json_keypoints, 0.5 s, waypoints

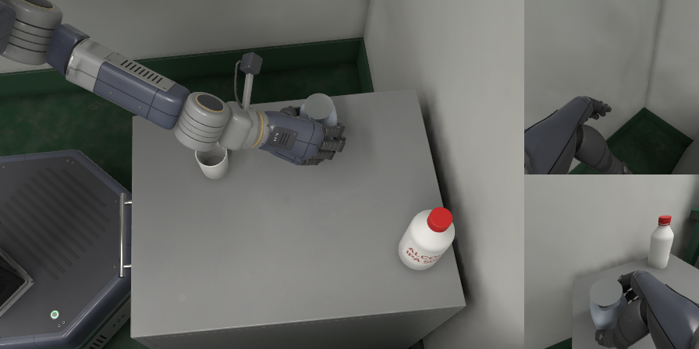R 492 -475 81, 69 11 -72, 16 -99 0, 62, tips 15 9 125, 21 85 125, 4 87 125, -13 81 122, -28 82 110. L 399 -1 272, 21 -45 -87, -92 -39 -2, 96, tips 15 12 123, 21 -106 124, 4 -106 125, -13 -107 122, -28 -104 102. Camera 83 -750 952, 28 30 -91, 64 -76 -5
{"right": {"points": [409.8, -487.8, 167.8, 485.4, -434.3, 81.2, 498.7, -515.4, 81.6], "thumb": [15.0, 9.0, 124.6], "index": [21.1, 84.8, 125.3], "middle": [3.6, 87.4, 125.2], "ring": [-12.9, 81.4, 121.8], "little": [-27.9, 82.4, 109.5]}, "left": {"points": [373.9, 52.1, 376.5, 345.6, -24.4, 271.0, 452.2, 21.4, 273.1], "thumb": [15.0, 12.0, 123.1], "index": [21.1, -105.6, 124.2], "middle": [4.0, -106.2, 125.3], "ring": [-12.6, -106.9, 121.5], "little": [-28.2, -104.3, 102.2]}}

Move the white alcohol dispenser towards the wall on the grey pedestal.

{"right": {"points": [432.1, -551.0, 169.9, 518.5, -550.8, 80.1, 492.7, -612.8, 80.3], "thumb": [16.1, 29.3, 122.5], "index": [20.9, 73.8, 124.7], "middle": [4.0, 76.9, 123.9], "ring": [-12.9, 80.8, 121.7], "little": [-28.0, 82.5, 109.5]}, "left": {"points": [374.0, 51.9, 376.1, 345.8, -24.6, 270.7, 452.4, 21.2, 272.8]}}
